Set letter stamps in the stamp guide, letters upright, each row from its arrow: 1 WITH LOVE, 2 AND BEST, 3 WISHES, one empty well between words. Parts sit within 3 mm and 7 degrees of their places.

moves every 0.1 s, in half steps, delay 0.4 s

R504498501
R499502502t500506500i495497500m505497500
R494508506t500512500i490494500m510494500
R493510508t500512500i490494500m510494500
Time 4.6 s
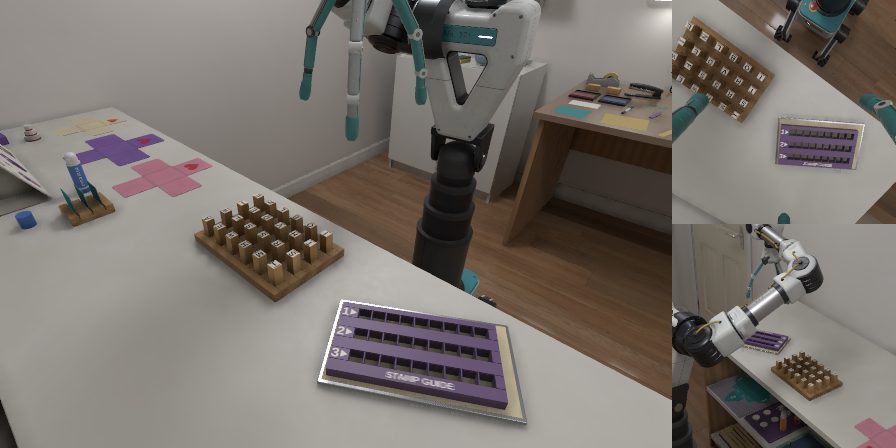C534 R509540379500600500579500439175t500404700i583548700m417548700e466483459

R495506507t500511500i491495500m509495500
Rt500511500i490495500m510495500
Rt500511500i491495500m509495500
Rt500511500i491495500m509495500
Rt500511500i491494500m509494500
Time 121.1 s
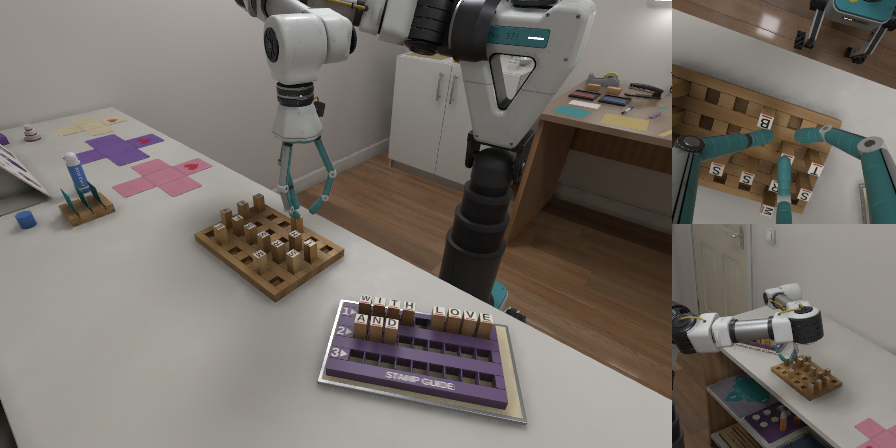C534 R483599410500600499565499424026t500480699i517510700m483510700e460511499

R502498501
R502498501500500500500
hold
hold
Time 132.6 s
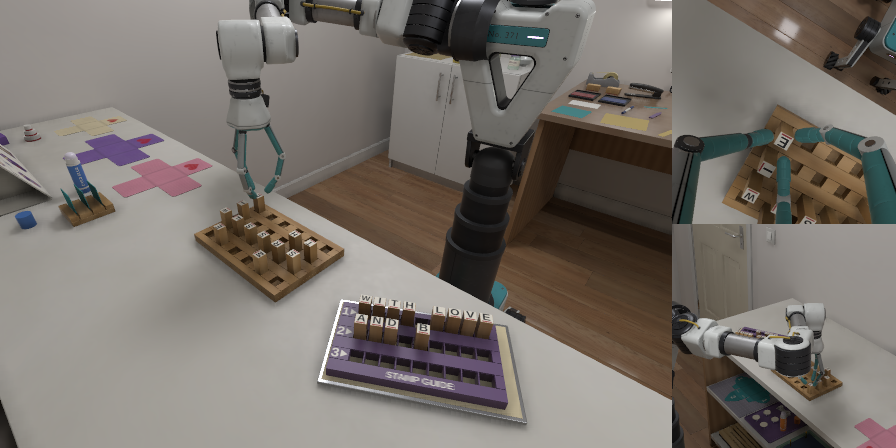C534 R458604435500600500573500432027t500480699i518510700m483510700e464518526

hold
hold
R502496501t500504500i495497500m505498500
hold
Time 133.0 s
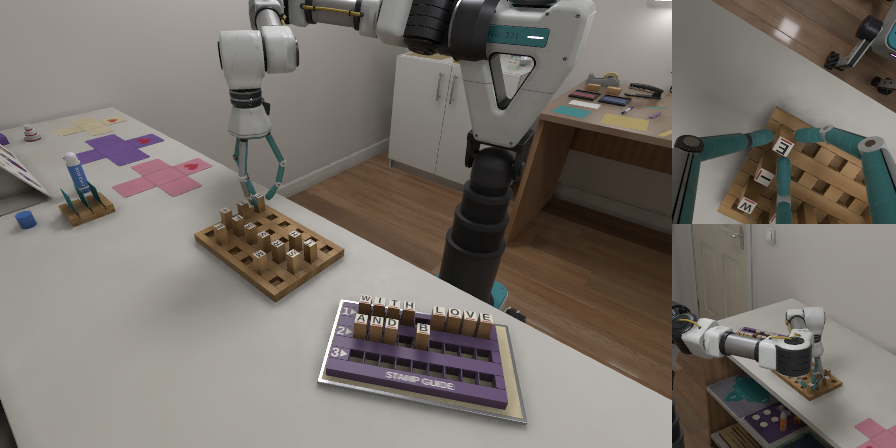C534 R458607435500600500573500432027t500480699i518510700m483510700e464518525

Rt500504501i495497500m505497500
Rt500504500i499500499m501500499
Rt500501500i499500499
Rt500504498i492496497m507496497
R504482501m508495498
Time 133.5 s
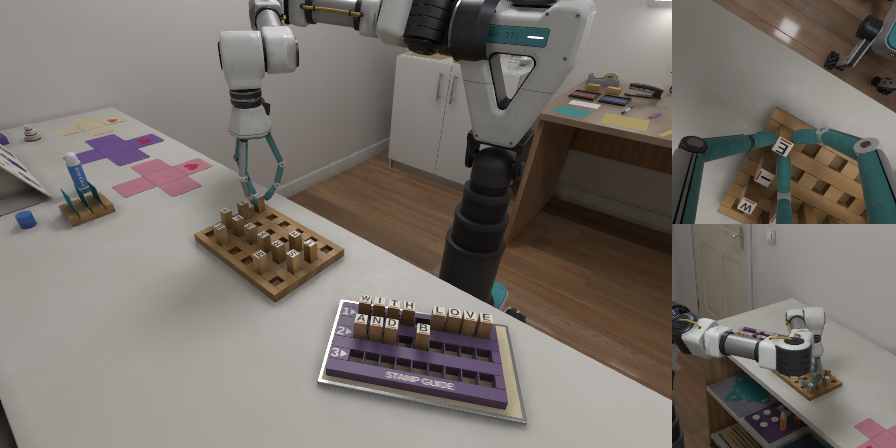C534 R458607435500600500573500432019t500484700i514508700m486508700e464519525

R504456501500502500500e504486506
R509428493500512500500m507498498
R520410479500528500500i493498498m507498498
R538420458500542500500
R557444435500552500500e490454439
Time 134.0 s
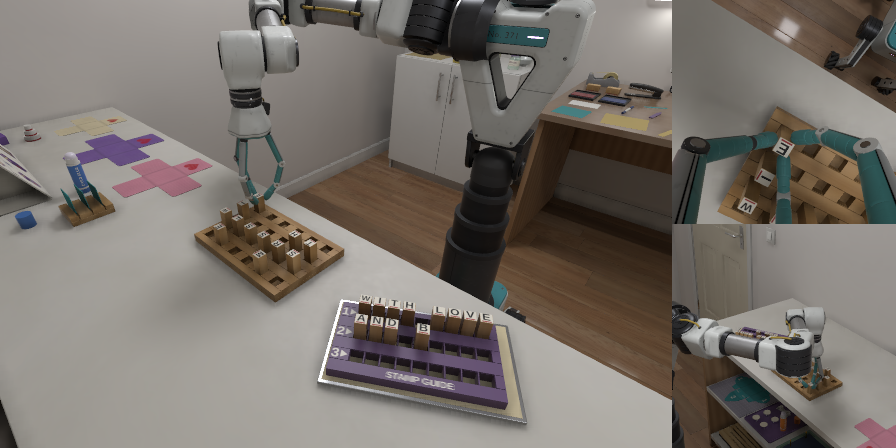C534 R458606435500600500573500432017t500486699i513507699m486507699e464518525

R572470417501558498500
R579488409501564498500
R581494408501568498500
R582496406500570500500e495462394
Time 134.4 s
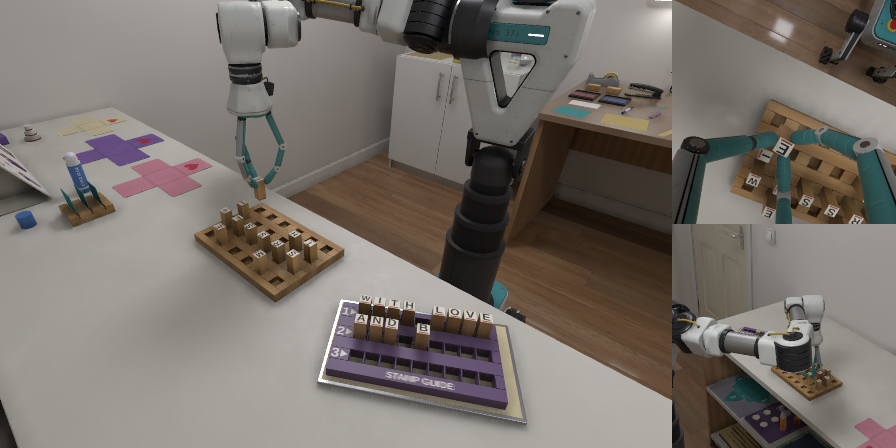C534 R462593431500600500561500421017t500486699i513507699m487507700e464512521

R582498406500574500500e502458392
R582498406498576499500e508460393
R582498406498580499500
R581496408498582499500
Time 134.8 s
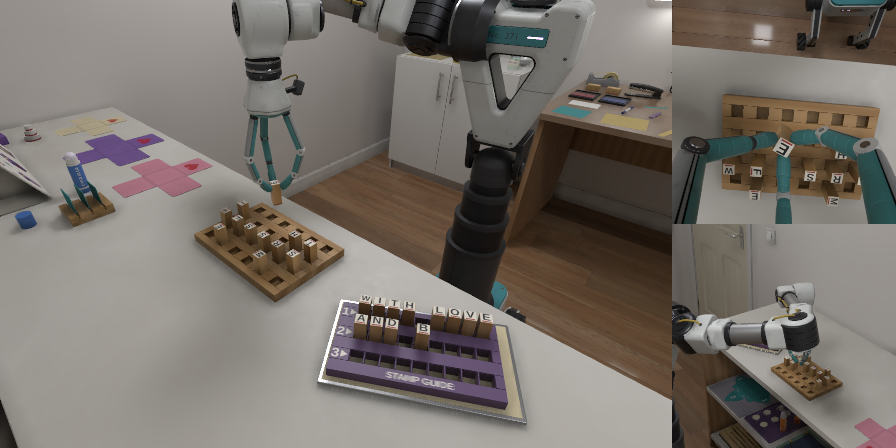C534 R474591416500600501528501404017t500486699i513507699m487507700e462504503

R581498408498582499500
R582498406498582499500e530476390
R582498406498582499500e536476392
R582496406498582499500e544474393
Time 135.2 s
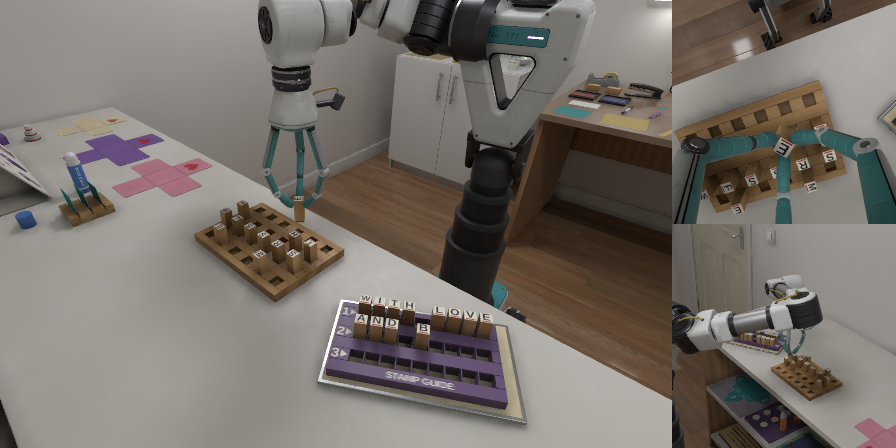C534 R487591400500600501484501401017t500486699i513507699m487507700e464497483

R581498408498582499500
R583498408500580500500
R581498408500578500500
R584498407500576500500m508499498e562490403
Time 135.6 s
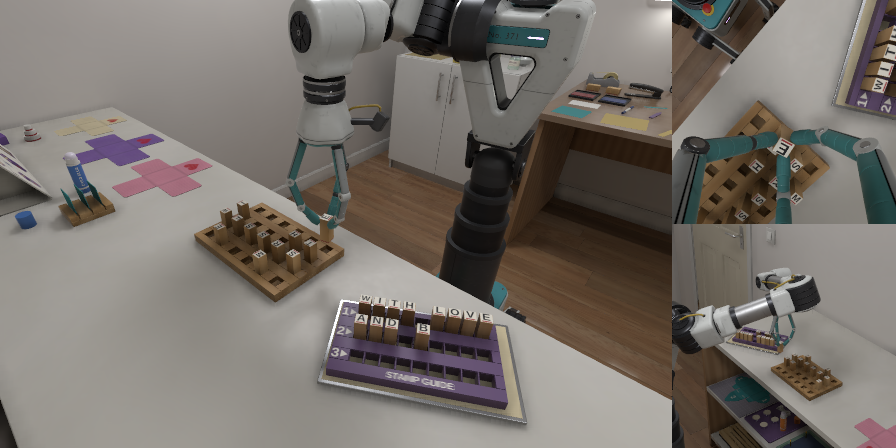C534 R499591386500600501446501416017t500486699i513507699m487507700e468493469

R582498406498574499500e567492405
R584496407498570499500e573494407
R581500408498566499500e573502413
R579504409497562501500e577508415
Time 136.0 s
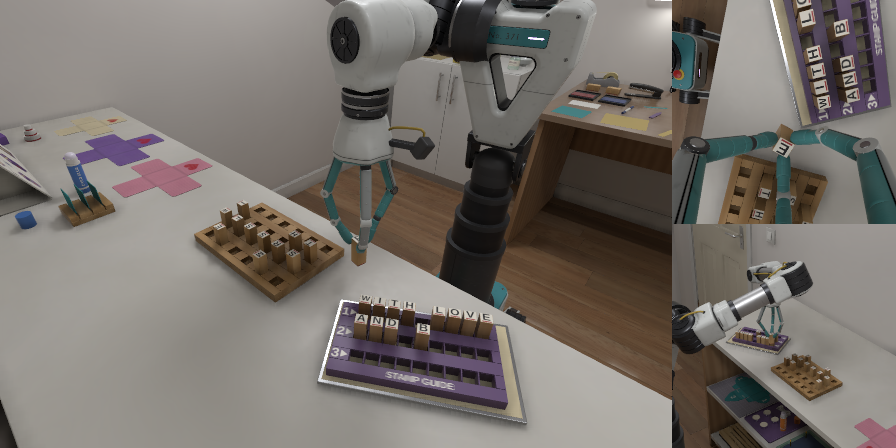C534 R514591368500600501411501454017t500486699i513507699m487507700e480490446

R574510418499556502500e575516420
R563512429499548502500e565518436
R548512449498536499500e549516452
hold
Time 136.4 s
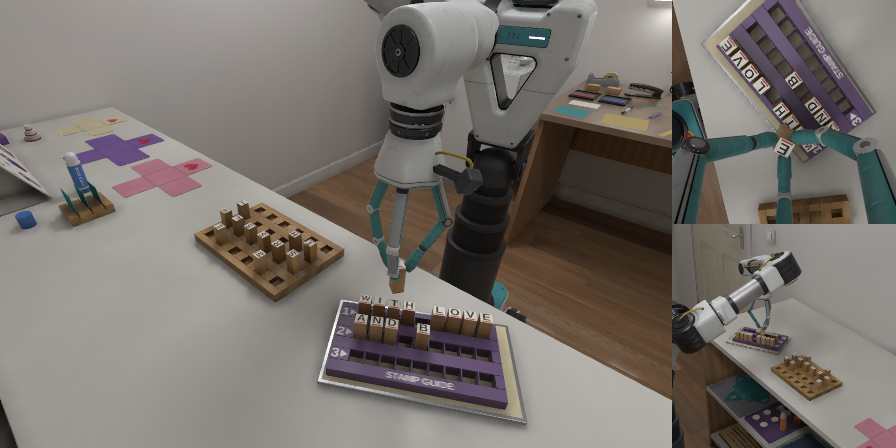C534 R525591355501600501401501488017t500486699i514507699m487508700e490489434

hold
R504498499
Rt500502500i493499499m507497498
hold
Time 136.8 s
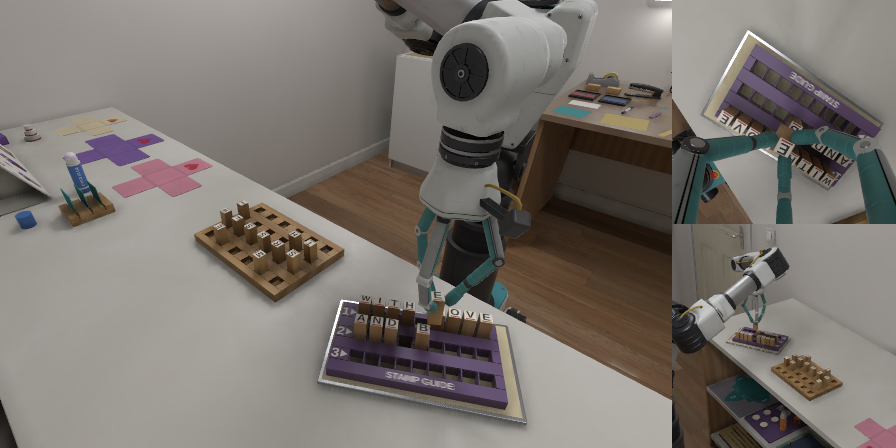C534 R537593341500600501402500519017t500486699i514507699m487508700e503491421

R502500501
R504510499501502503500i492498498
R504522499502504505500
R507536498502504505500
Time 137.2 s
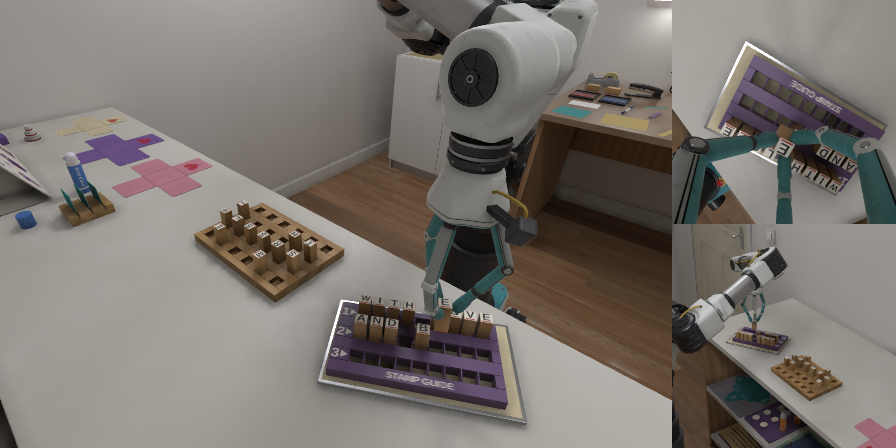C534 R537593341501600500402501521017t500486699i514508700m487508700e503491421

R504544499
R504546501
R502542501
R502536501
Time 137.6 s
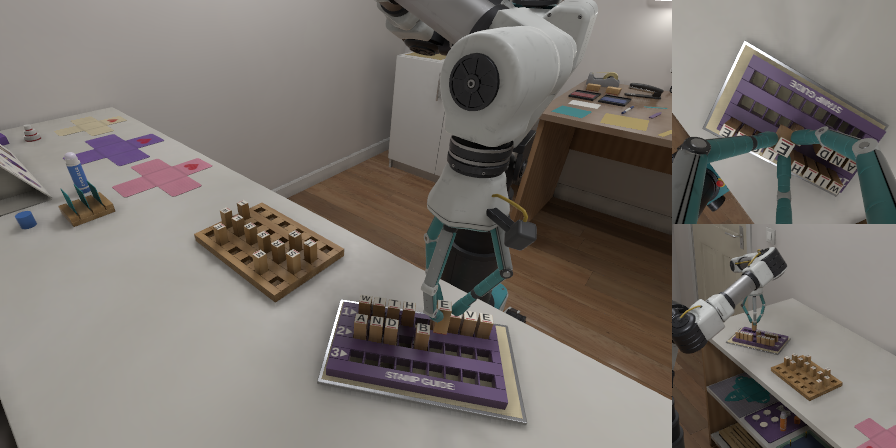C534 R537596340499600501403499522017t500486699i514508700m487508700e504492420

R504532501
R502522501
hold
hold
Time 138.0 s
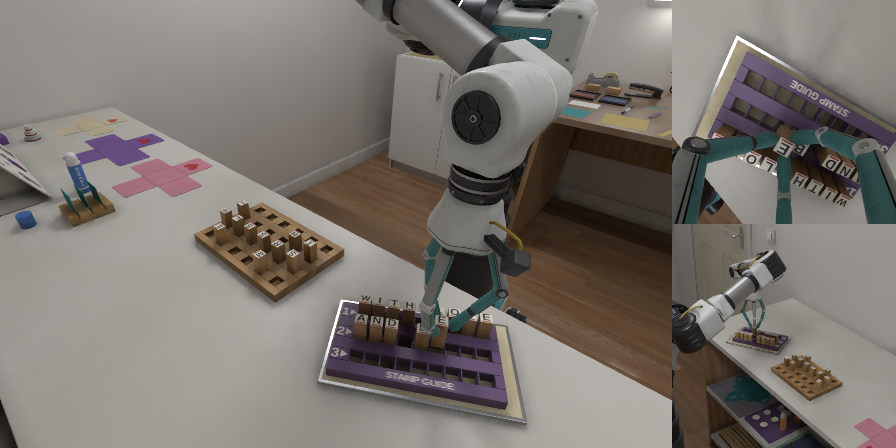C534 R537602340498600501403498523017t500486699i514508700m487508700e504495418

hold
Rt500501499i494499498m506499498
Rt500501500i498500500m502500500
Rt500499500i501500500m499500500
